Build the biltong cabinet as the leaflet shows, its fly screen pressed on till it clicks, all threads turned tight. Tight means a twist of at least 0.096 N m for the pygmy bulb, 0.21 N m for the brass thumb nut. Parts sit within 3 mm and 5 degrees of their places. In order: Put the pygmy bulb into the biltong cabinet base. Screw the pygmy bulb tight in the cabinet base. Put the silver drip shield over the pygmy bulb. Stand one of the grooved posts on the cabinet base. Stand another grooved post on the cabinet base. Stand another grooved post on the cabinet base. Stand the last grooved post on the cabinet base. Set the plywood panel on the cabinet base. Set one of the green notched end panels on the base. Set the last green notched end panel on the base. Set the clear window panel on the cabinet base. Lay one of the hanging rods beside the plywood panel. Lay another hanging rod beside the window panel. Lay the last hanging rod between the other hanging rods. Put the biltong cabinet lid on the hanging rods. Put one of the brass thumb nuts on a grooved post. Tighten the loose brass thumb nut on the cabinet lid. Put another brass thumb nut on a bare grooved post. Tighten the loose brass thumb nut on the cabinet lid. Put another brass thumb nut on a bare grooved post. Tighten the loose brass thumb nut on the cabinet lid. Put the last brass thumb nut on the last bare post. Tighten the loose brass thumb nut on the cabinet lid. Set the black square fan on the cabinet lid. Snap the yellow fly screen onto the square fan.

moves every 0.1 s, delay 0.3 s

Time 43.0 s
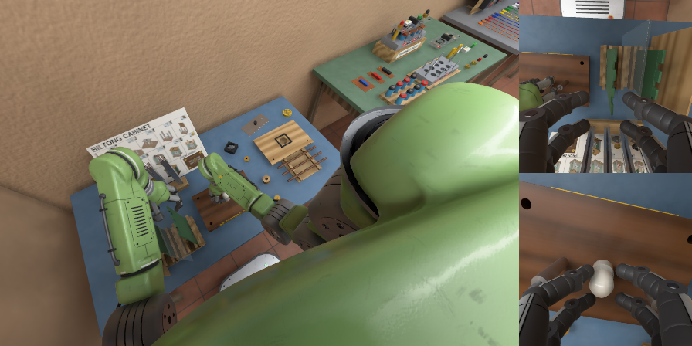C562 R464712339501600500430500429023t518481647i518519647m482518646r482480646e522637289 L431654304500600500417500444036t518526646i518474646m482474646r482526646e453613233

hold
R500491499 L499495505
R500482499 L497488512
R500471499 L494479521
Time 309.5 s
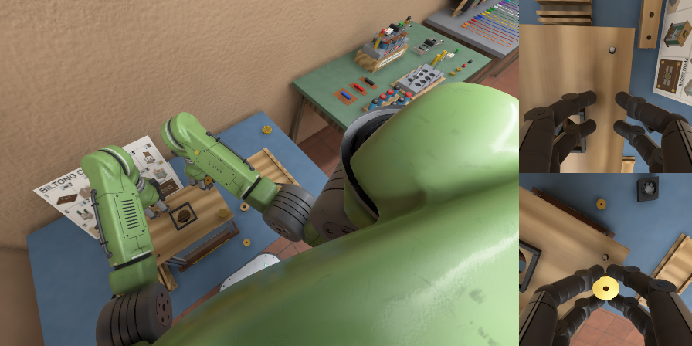C562 R458655329501600500541500591002t518491646i518509647m482510646r482492646e522606286 L422657307500600500442500581020t518518646i518482646m482482646r482518646e450611237

R500505499501500501500 L502505498
R501506499 L502504499
R501507499 L501503499
R501507499 L500504499
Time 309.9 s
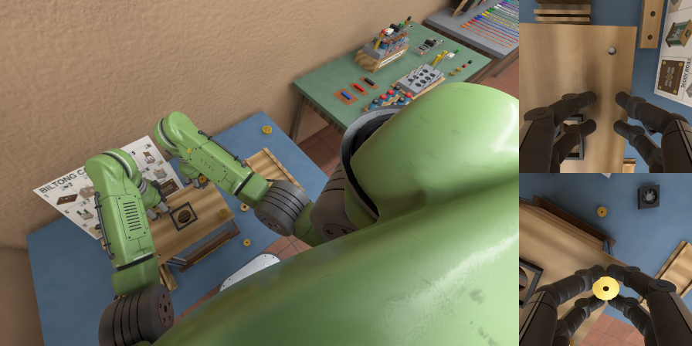C562 R455657331501600500541500591002t518491646i518509647m482510646r482492646e518606288 L423660307500600500442500581020t518518646i518482646m482482646r482518646e451613236

R501506500 L500506499
L501508499
R501501499 L501511498
Li500500501r500501501
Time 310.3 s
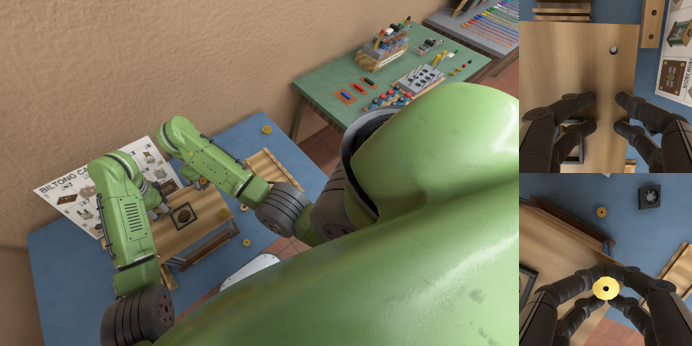C562 R454660331500600500540500591002t518491646i518509647m482510646r482492646e518608288 L423661307500600500442500581020t518518646i518482646m482482646r482518646e450614236

L501511498r500499500
Lt500494499i500508498m500508498r500492498
Lt500489496i500516494m500515494r500484494
Lt500486494i500519492m500519492r500481492
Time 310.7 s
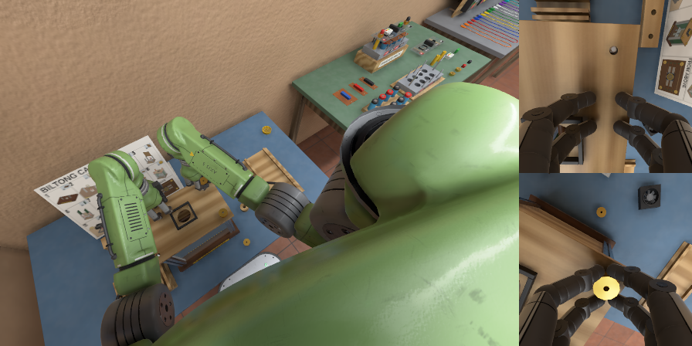C561 R454660332500600501540500591002t518492646i518509647m482510646r482492646e517609289 L422662308500600501442499581020t518518646i518482646m482482646r482517646e450614237

R500499500 L502510497t500492497i500510496m500510496r500491496
R501498500500503500500 Lt500511505i500487506m500489505r500512505
R502498499500519500500 Lt500514506
R501498500500529500500 Lt500515507
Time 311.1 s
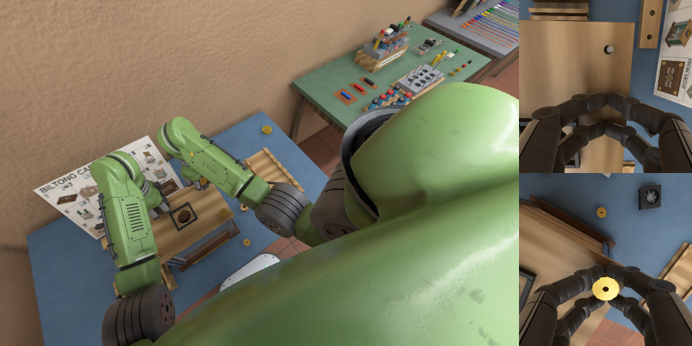C562 R454660331500600500540500591002t518491646i518509646m482510646r482492646e518609288 L422663308499600501442499581000t519508642i518495641m482494641r482505642e450615237

R500499500500520500500 Lt500515506i500488504m500489504r500511504
R500499500500507500500 Lt500514506i500488504m500489504r500511504
R500500500500498500500 L500500500500500500500t500515505i500488504m500489504r500511503
L500501500t500515505i500489504m500489504r500511503
